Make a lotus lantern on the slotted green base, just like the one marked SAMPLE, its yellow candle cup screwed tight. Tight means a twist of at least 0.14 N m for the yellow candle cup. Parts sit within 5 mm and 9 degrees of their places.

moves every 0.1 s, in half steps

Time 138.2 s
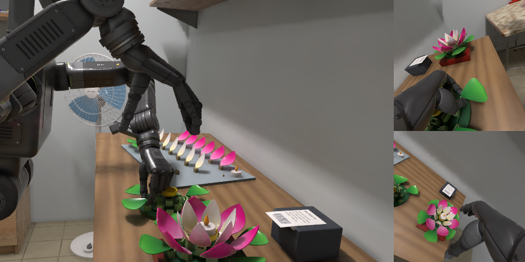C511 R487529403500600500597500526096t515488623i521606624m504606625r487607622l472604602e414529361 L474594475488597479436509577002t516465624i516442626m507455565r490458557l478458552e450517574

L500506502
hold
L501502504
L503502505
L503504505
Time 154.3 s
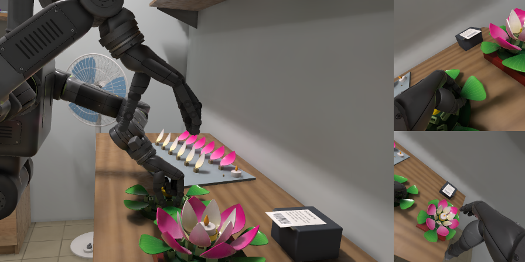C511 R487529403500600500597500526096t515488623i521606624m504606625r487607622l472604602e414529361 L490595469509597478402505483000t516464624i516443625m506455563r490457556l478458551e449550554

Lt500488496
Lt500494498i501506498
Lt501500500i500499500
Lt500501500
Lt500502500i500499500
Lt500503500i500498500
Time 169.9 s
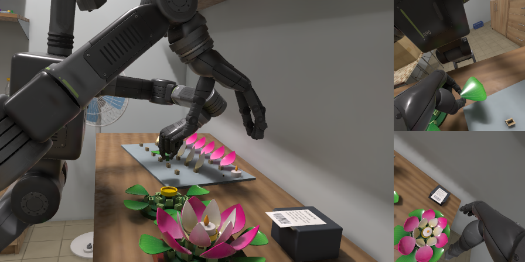C511 R514529403500600500597500525096t515488623i521606624m504606625r487607622l472604602e441529361 L483579523484597519589506544001t516465624i516443625m507455563r490457556l478458551e470534589

L511532370498544500500e562498353
L508552388498538500500e540520366
L506562418498528500500e519530394
L502552456498516500500
L500532488498506498500
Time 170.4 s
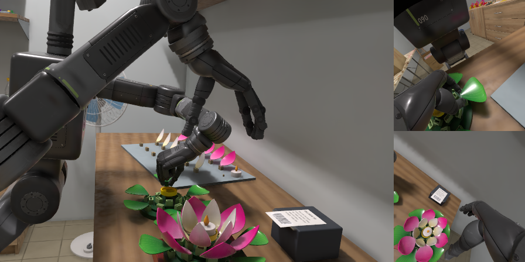C511 R514529403500600500597500525096t515488623i521606624m504606625r487607622l472604602e441529361 L485591501489597522598507520001t515465624i516443625m507455563r490457556l478458551e479538559

L499512504
Lt502488496
hold
hold
hold
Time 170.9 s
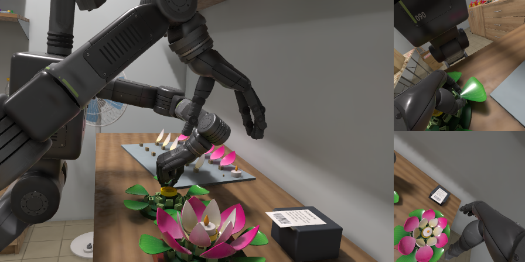C511 R514529403500600500597500526096t515488623i521606624m504606625r487607622l472604602e441529361 L485592502490597522598506520001t516465624i516443625m507455563r490457556l478458551e479539559

hold
L497498504
hold
L498498502
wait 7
L500500502498502502500
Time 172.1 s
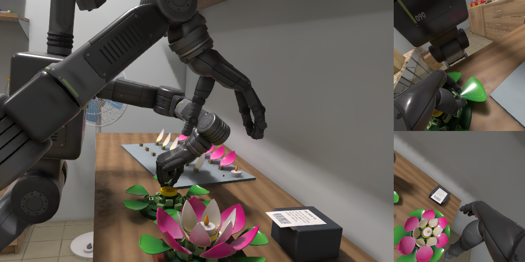C511 R514529403500600500597500526096t515488623i521606624m504606625r487607622l472604602e441529361 L484592502490597522598506520001t516465624i516443625m507455563r490457556l478458551e479539559

L500502502497508504500
L502504502497508504500
L502506502500506502500
L500506502
L498504502
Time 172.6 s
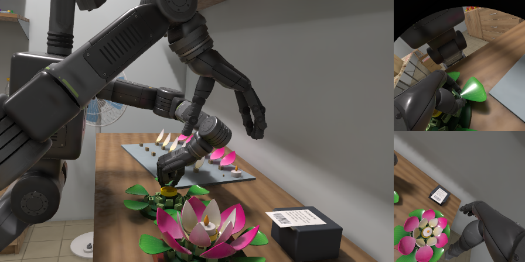C511 R514529403500600500597500526096t515488623i521606624m504606625r487607622l472604602e441529361 L485594502489597521599508515001t516465624i516443625m507455563r490457556l478458551e479540558

L498504502
L498504502
L500504500
L500502498
L498502498
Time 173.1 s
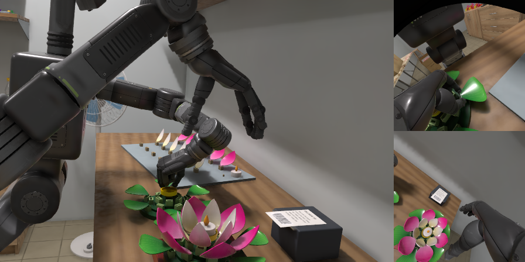C511 R514529403500600500597500526096t515488623i521606624m504606625r487607622l472604602e441529361 L485595502489597521599508515001t516465624i516443625m507455563r490457556l478458551e479541557

L498502498
L498502500
hold
hold
Lt500493498i501507498
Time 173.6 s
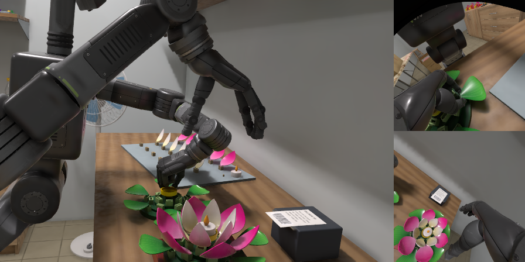C511 R514529403500600500597500526096t515488623i521606624m504606625r487607622l472604602e441529361 L485595501489597521599508515001t516465624i516443625m507455563r490457556l478458551e479541557

Lt500499500i500501500
Lt500501500i500499500
Lt500502500i500499500
Lt500502500i500498500
Lt500503500i500497500
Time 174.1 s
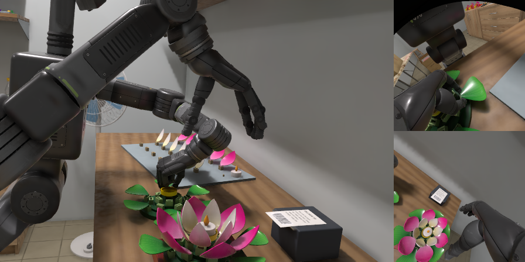C511 R514529403500600500597500526096t515488623i521606624m504606625r487607622l472604602e441529361 L485596501489597521599508515004t517467624i516441625m507455563r490457556l478458551e479541557

Lt500505500i500496500
Li499497500
Lt499504500
Lt499500500i499498500m500500502r500501502l500501502
L500494500i500498500m500503504r500503504
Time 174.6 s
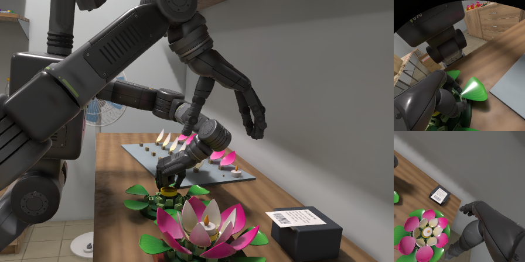C511 R514529403500600500597500526096t515488623i521606624m504606625r487607622l472604602e441529361 L485596501489597521599508515011t516472624i515437625m507456564r490458557l478459552e479541557

L500486500t499499501i500498500m500501507r500502507l501502506
L498480498m500500504r500500504l501501503
L498478500i500499500m500500503r500500503l501502504
L507482505m499500502r500500502l501501503
L524490514
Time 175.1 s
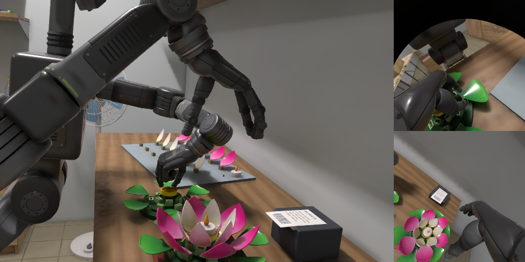C511 R514529403500600500597500526096t515488623i521606624m504606625r487607622l472604602e441529361 L486592501489597521599508515010t515471625i515435625m506457570r490459564l479461558e479539557

L530500514m500500502r500500502l500500502
L519508507m500500502r500500502
L504512501m500500502
L498512498m500500502
L498508500m500499502
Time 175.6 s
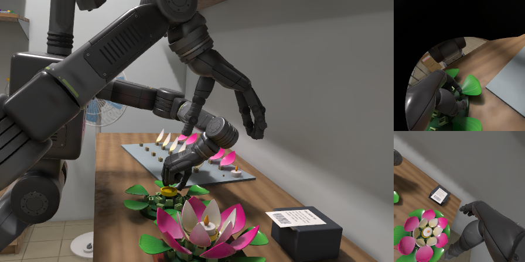C511 R514529403500600500597500526096t515488623i521606624m504606625r487607622l472604602e441529361 L490594502489597521599508515010t515471625i515435625m506457573r490459566l479461559e479540555

hold
hold
hold
L500490502e502488498
L500478502i499500500
L498456500
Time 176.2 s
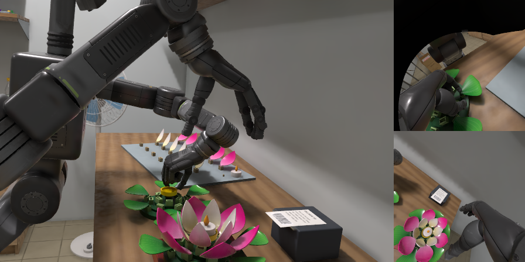C511 R514529403500600500597500526096t515488623i521606624m504606625r487607622l472604602e441529361 L490592502489597521599508515011t515471625i515435625m506457574r490459566l479461559e479538555

L498438500
L498424502e505452505
L500422502e503436505
L498440502e502448500
L498460502
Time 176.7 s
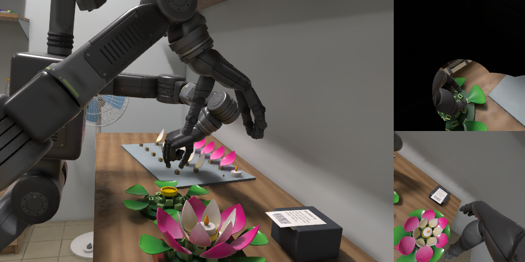C511 R514529403500600500597500526096t515488623i521606624m504606625r487607622l472604602e441529361 L490575502489597521599508515011t515471625i515434626m506457574r490459566l479461559e480527557

L498480502
hold
L500498502
hold
hold
Lt500502500i500498500m500500501
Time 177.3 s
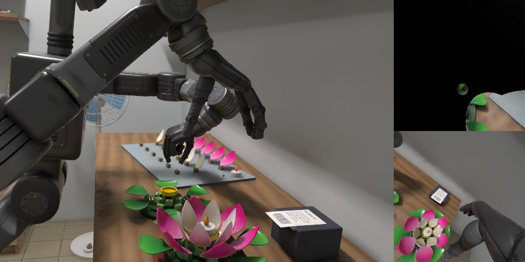C511 R514529403500600500597500526096t515488623i521606624m504606625r487607622l472604602e441529361 L490573502489597521599508515011t515471625i515434626m506457574r490459566l479461559e481525556

Lt500510502i500488502m499499512
Lt500524502i504475502m498487534
Lt500534499i506470500m498458547
Lt500531496i506474497m500446537
Lt500519496i506484496m502452516
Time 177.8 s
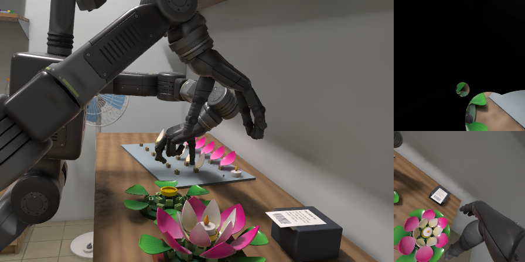C511 R514529403500600500597500526096t515488623i521606624m504606625r487607622l472604602e441529361 L490573502489597521599508515086t515507624i521399626m505412625r490459566l479461559e481525556

Li504492498m502473502
hold
hold
hold
L499496504500498498500t500498501m500501500
L504482513498486498500t500488502i500506501m500507500
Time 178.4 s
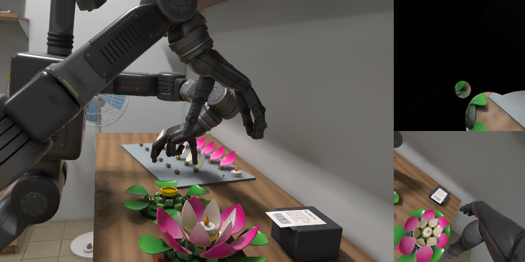C511 R514529403500600500597500526096t515488623i521606624m504606625r487607622l472604602e441529361 L490573502489597521599508515096t515512623i524394624m506394625r490459566l479461559e480525557

L514468526499470496500t500483501i500511501m500512500
L529466551499450494500i500512500m500512500
L543474569499434490500t500490500i500511500m500512500e479480592
L549484580500422488500t500490500i500512500m500512500e469482605
L547488580502416488500t500486500i500513500m500512500e461486603
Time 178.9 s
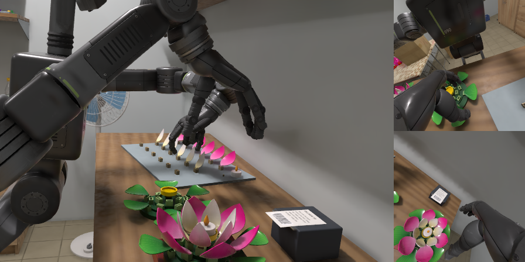C511 R514529403500600500597500526096t515488623i521606624m504606625r487607622l472604602e441529361 L499567515487598515581501559064t515492625i524412625m506412625r490459566l479461559e476521576

L544494573503416490500t500487500i500512500m500512500e456490595
L543496569503416490500t500490500i500512500m500512500e451490590
L541500567505416491500t500491500i500512500m500512500e450488580
L539498564507416491500t500498500i500505500m500505500e450482569
L537498564509416491500t501494498i499503499m500503499r500500499
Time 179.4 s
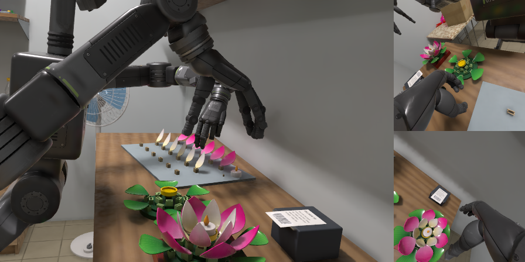C511 R514529403500600500597500526096t515488623i521606624m504606625r487607622l472604602e441529361 L510566532487599509517493598031t515476625i524430625m506430625r490459566l479461559e464518599

L537502564511416494500t500499500i500502500m500502500r500501500
L537500562513416496500t500497500i500504500m500504500
L539500562512414498500m500504501r500500501e465466529
L540500560510416499500t500495499m500502499
L539500562510416501500t501484496i499507498m500507497r500499498l500499498
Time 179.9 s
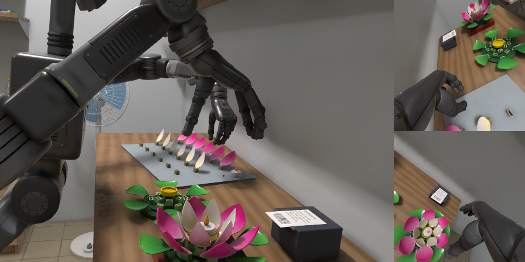C511 R514529403500600500597500526096t515488623i521606624m504606625r487607622l472604602e441529361 L521567548483598508444483581023t515473624i524434625m506434625r490460566l479461559e454511609

L541500565512416504500t500499500i500501500m500502500r499500500l500500501
L543500567511416506500t501492498i499505499m500505499r500500498l500500499e497464493
L545502569509416507500t499508502i501497501m500497502r500500501l500500501e506468485
L544504571509416507500r500500501e515472478
L545510577509414509500e520482475
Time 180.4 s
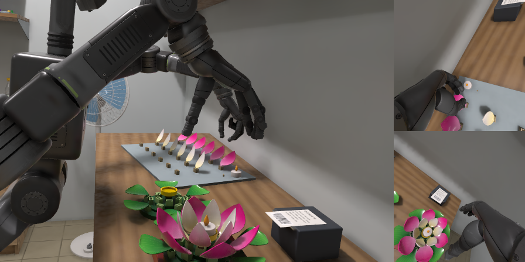C511 R514529403500600500597500526096t515488623i521606624m504606625r487607622l472604602e441529361 L532568565473596500406474519018t515469624i524436625m506436625r490460566l478461559e454504607

L547512580506416511500e529494470
L545526579505420511500e535506467
L537538568503432508500
L520538543501456506500
L504530517501478504500
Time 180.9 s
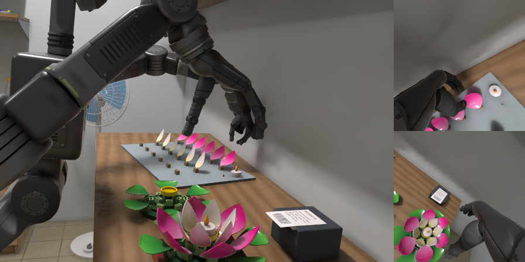C511 R514529403500600500597500526096t515488623i521606624m504606625r487607622l472604602e441529361 L543575582470594485415466460022t515472624i524435625m506435625r490460566l478461559e461506600

L498514502
hold
hold
hold
L496514499
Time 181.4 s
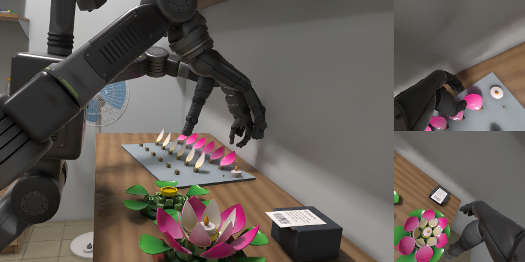C511 R514529403500600500597500526096t515488623i521606624m504606625r487607622l472604602e441529361 L543577582469594484416466457022t515472624i524435625m506435625r490460566l478461559e461507600

L494528497
L492536497
L492534497
L492534497
L494526499
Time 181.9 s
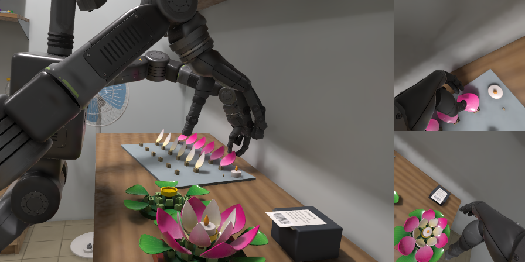C511 R514529403500600500597500526096t515488623i521606624m504606625r487607622l472604602e441529361 L541586581469594484416466457022t515472624i524435625m506435625r490460566l478461559e462511600

L496516501
L496508501
hold
hold
L498498500t500497500i500502500m500503500
Lt500495500i500504500m500505500
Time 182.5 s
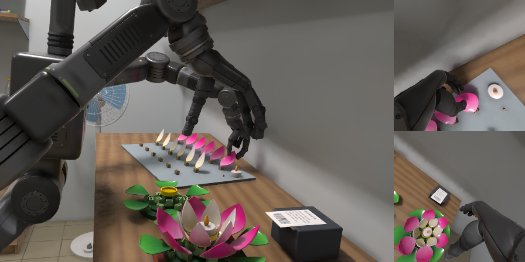C511 R514529403500600500597500526096t515488623i521606624m504606625r487607622l472604602e441529361 L541588581469594484416466457021t515471624i524435625m506435625r490460566l478461559e462512600

Li500504500m500505500
Lt500496500i500505500m500505500
Lt500496500i500505500m500505500
Li500505500m500505500
Lt500496500i499505500m500506500
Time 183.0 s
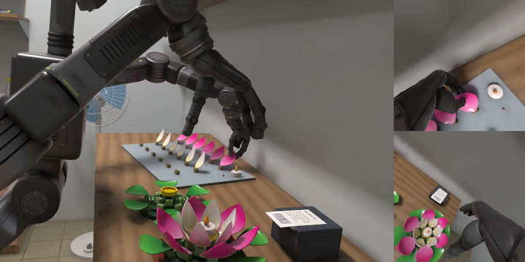C511 R514529403500600500597500526096t515488623i521606624m504606625r487607622l472604602e441529361 L541588580469594484416466457006t515465624i524442625m506444626r490460566l478461559e462512600

Lt500496500i499505500m500506500
Lt500496500i500505500
Lt500498500i500505500m500501499
Lt501497499i500501499m500503498r500500499
Lt501492497i499502498m500505497r500500497l501500498
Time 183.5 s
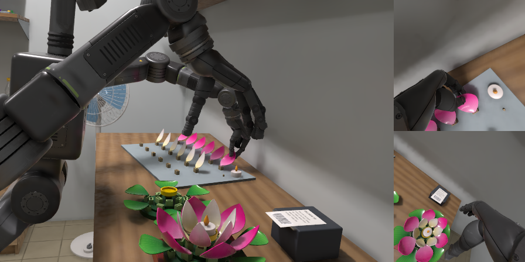C511 R514529403500600500597500526096t515488623i521606624m504606625r487607622l472604602e441529361 L541588580469594484416466457000t515462625i524448626m506447626r490460566l478461559e462512600

hold
L498496502t501491497i499503499m499505498r500500497l501500497
L498492502m499505498r500500497
L498486502i499504499l501500498
L500480502r500500497l500500498e499482496
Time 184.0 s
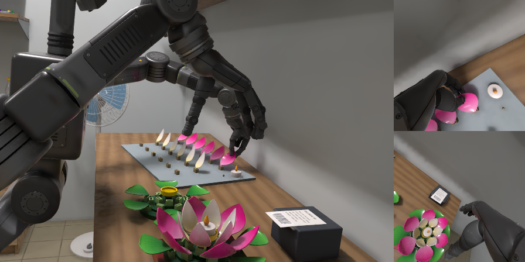C511 R514529403500600500597500526096t515488623i521606624m504606625r487607622l472604602e441529361 L541587580469594484416466457000t515461624i524448625m506448625r490460562l479460556e462512601

L498474502e496480497
L498472502r500499497l500500498
L498482502
Lr500499497l500499498
hold
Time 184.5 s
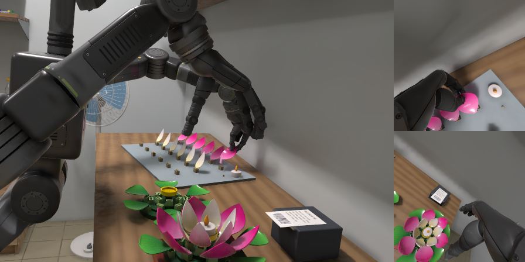C511 R514529403500600500597500526096t515488623i521606624m504606625r487607622l472604602e441529361 L541582581469594484416466457000t515461624i524448625m506449625r490459558l479460553e461509600

hold
L496484497500502500500t500492498r500499499l500499499
L494466489500506498500
L483450453498516498500
L470448413498526498500t500492497r499499499
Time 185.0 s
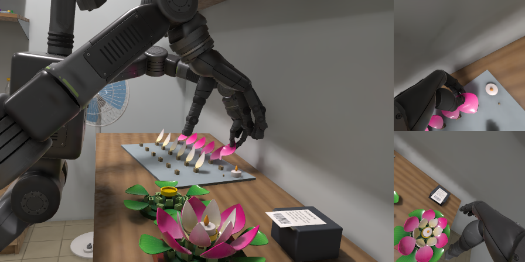C511 R514529403500600500597500526096t515488623i521606624m504606625r487607622l472604602e441529361 L540577576469594486414466462000t515461624i524448625m506449625r490458556l478459551e460506601

L462460383500536498500e500462484
L458474369500542498500e508466475
L455486364498548500500
L453492364498550500500
L455490364496552499500e524490461
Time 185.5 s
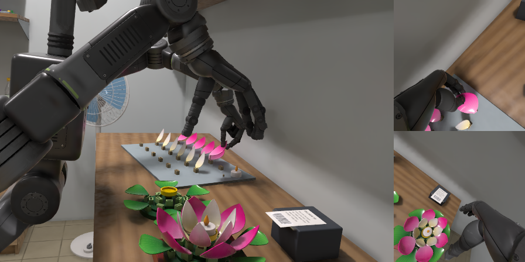C511 R514529403500600500597500525096t515488623i521606624m504606625r487607622l472604602e441529361 L529571544468595498405468497000t515461624i524448625m506449625r490457556l478459551e462499595

L455494364496554499500e527492455
L455494364496554497500e532498448
L453494362496554497500e535502438
L453494364496554499500e536506430
L455494366496552499500e535508424
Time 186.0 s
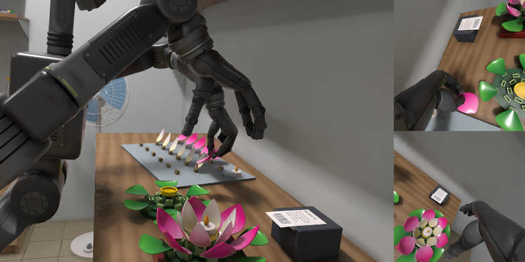C511 R514529403500600500597500526096t515488623i521606624m504606625r487607622l472604602e441529361 L517570509471595511415469542000t515461624i524448625m506449625r490457556l478459551e470498580

L455494364496552499500e534512416
L453498364496548499500e533520412
L452508368498544500500e535552410
L458518375498538500500e535586410
L465540404498530502500e526602429
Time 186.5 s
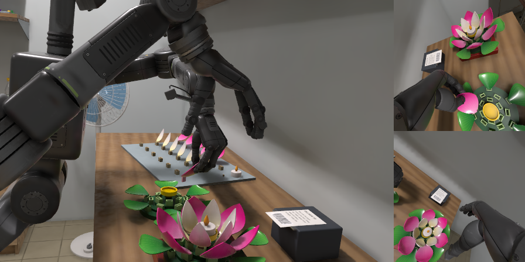C511 R514529403500600500597500525096t515488623i521606624m504606625r487607622l472604602e441529361 L505571474478595521440470574000t515461624i524448625m506449625r490457556l478459551e479509558

L478554440498520500500e515592452
L490546474498510500500e506560475
L495530493498504500500
L500510502
hold
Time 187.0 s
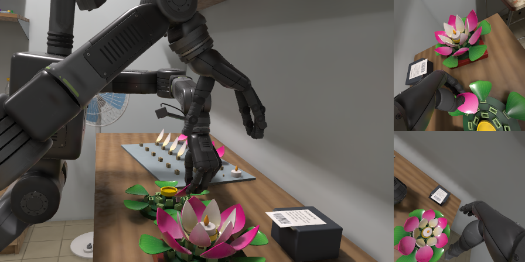C511 R514529403500600500597500526096t515488623i521606624m504606625r487607622l472604602e441529361 L502581466479595522448471580000t515461624i524448625m506449625r490457556l478459551e481522551

hold
hold
hold
L498498502
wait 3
L500500500
L502502500498500498500
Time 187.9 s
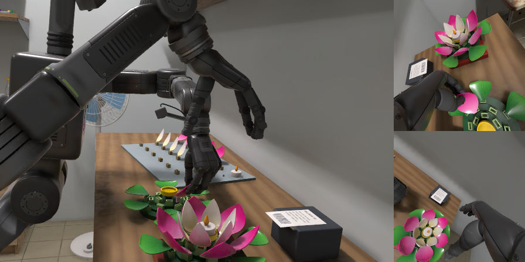C511 R514529403500600500597500526096t515488623i521606624m504606625r487607622l472604602e441529361 L502581465479595521447471580000t515461624i524448625m506449625r490457556l478459551e481522551

L502504502
L500504502
L498506502
L498510502e501518494
L498510502e501526496
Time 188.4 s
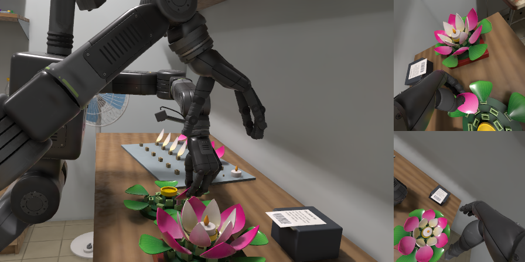C511 R514529403500600500597500526096t515488623i521606624m504606625r487607622l472604602e441529361 L503583465480596521447472580000t515461624i524448625m506449625r490457556l478459551e481524552

L498510502e501526496
L497508504e501518496
L497508504
L499506504
L498506502
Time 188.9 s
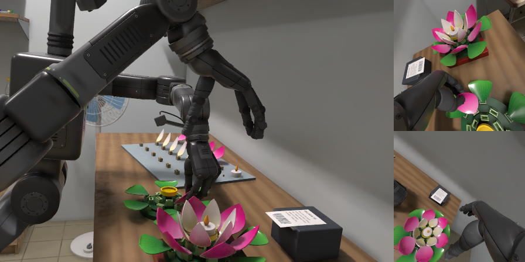C511 R514529403500600500597500526096t515488623i521606624m504606625r487607622l472604602e441529361 L502585466480596521447472580000t515461624i524448625m506449625r490457556l478459551e481529552

hold
L498500502
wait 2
Lt500495498i500502499m500502499
Lt500499500i500501500m500501500
Lt500501500i500499500m500499500
Lt500502500i500498500m500498500
Lt500502500i500497500m500497500
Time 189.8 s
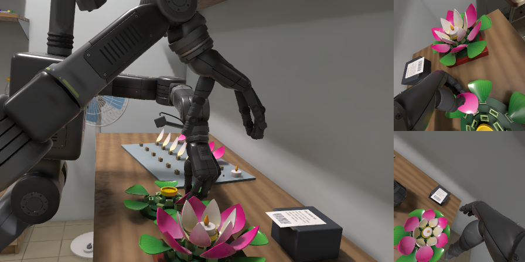C511 R514529403500600500597500526096t515488623i521606624m504606625r487607622l472604602e441529361 L502586466480596521447472580001t515463624i524446625m506447626r490457556l478459551e481529552

Lt500503500i500497500m500497500
Lt500508500i500492500m500490500r500502502l500501502
Lt500508500i500491500m500489500r500502506l500501503
Li500492500r500500505
Lm500496500r500500503l501501505
